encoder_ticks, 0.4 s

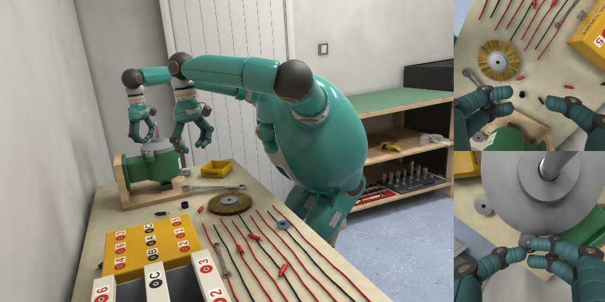R joints 134 41 -90 60 112 -94 3, 610 -68 986, -1 -1 -100, 72 70 -1, 1, tips 0 -12 129, 12 8 131, -12 4 129. L joints 131 84 -81 102 -68 99 78, 488 276 1019, 1 0 -100, 86 51 0, 38, tips 0 28 129, 12 -27 130, -12 -27 130. Torso joints 376. Base. Camera 631 1170 1282, -25 -92 -29, -95 29 -12
3574,2512,1025,2736,3318,981,2085,1,0,-12,129,12,8,131,-12,4,129,3534,3008,1126,3213,1269,3173,2941,38,0,28,129,12,-27,130,-12,-27,130,376,0,0,2048

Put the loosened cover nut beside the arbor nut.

3581,2511,1029,2726,3320,970,2081,0,0,-10,128,12,4,129,-12,4,128,3534,3008,1126,3213,1269,3172,2941,38,0,28,129,12,-27,130,-12,-27,130,376,0,0,2048
